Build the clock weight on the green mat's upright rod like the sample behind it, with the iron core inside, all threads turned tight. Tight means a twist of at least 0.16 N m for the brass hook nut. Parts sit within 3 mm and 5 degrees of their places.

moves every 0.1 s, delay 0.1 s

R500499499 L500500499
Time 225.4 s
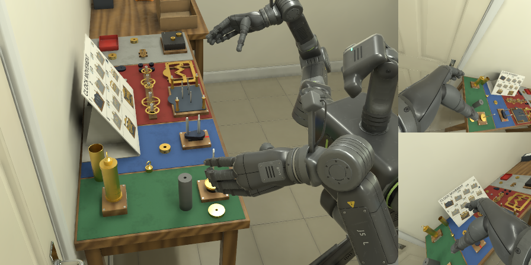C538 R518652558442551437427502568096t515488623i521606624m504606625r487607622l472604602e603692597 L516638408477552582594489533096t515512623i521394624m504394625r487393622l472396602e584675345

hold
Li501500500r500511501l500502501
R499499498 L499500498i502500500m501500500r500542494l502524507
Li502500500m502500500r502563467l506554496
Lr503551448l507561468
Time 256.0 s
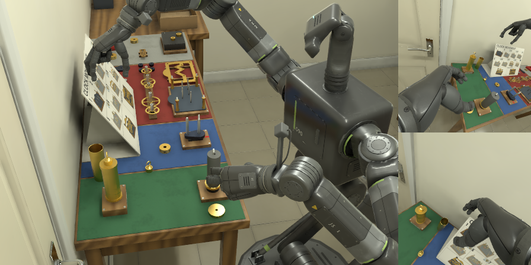C538 R435662523497599483407491465071t516505625i524595626m506589625r490540566l479539559e515633595 L517682445484562577598499521056t515489624i523418626m506417625r490460566l479461560e605697381

R478559473508491500500i500499499r500500501l500500501e471525475 L512488479498489500500
R478560473508491500500t500494500i500499499 L508493486499493500500
R479557474507491500500i500497500 L504496493
R482552477507492500500t500501500i500495500m500499500e475534474 L502498498
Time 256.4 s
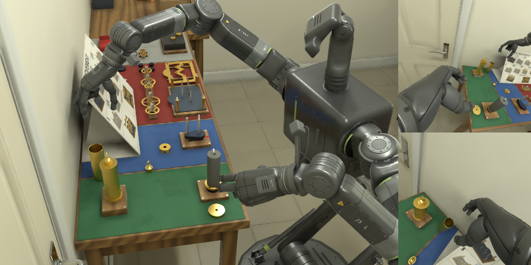C538 R426686513499600494412497453067t515507625i523591625m506587625r490540566l478539560e504643585 L521679437474564572594500534056t515489624i523418626m506417625r490460566l479461560e615693380

R487546484505494500500t500502500i500499500e478537484
R493539492503497500500t500508500i500498500m500495500r500500498l500500498e484531493
R497529498t500500499i501500500m500499500r500500499l501500500
R500520500t500506500i500495500m500496500r500500499l501500499
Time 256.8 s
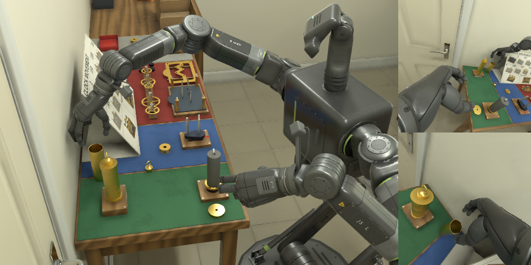C538 R421703507500600500415501447060t515511625i523587626m506585625r490540565l478539559e495655578 L521679436474564572594500534056t515489624i523418626m506417625r490460566l479461560e616692380

R501512501t500497500i500498500m500501500r500500501l500500501
hold
Rl500500501
R501500501
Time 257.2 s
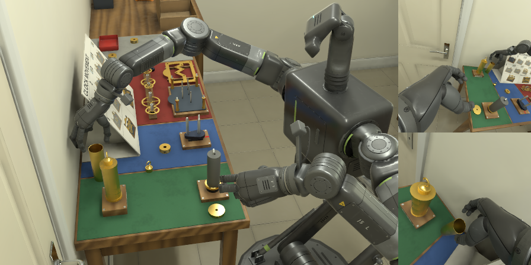C538 R421708507500600500415500447060t515510625i524585626m506585625r490540566l478539559e494657579 L521679436474564572594500534056t515489624i523418626m506417625r490460566l479461560e616692380

hold
R501499501
hold
hold
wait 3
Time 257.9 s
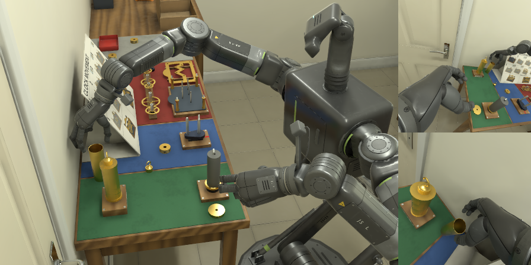C538 R421708507500600500415500447061t515509625i524585626m506585625r490540566l479539560e494657579 L521679436474564572594500534056t515489624i523418626m506417625r490460566l479461560e616692380

R501498502 L502499503
hold
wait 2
R501502501t500501500i500499500m500499500
R501506501t500504500i500498500m500498500r500500499l500500499
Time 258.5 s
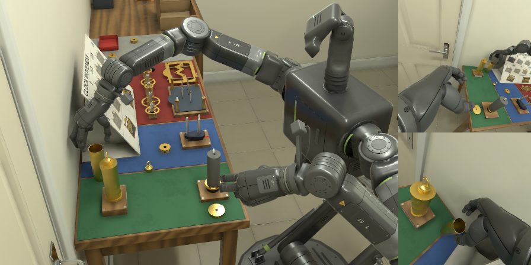C538 R421708508500600500415500447061t515509625i524585626m506585625r490540566l479539560e495657579 L521679437474564572594500534056t515489624i523418626m506417625r490460566l479461560e616692380

R501510502t500502500r499500500l501500500
R501511502t500502500l501500500
R501511502t500507500i500496500m500496500r500500499l500500499
R501509501t500504500i500495500m500495500r501500500l500500501
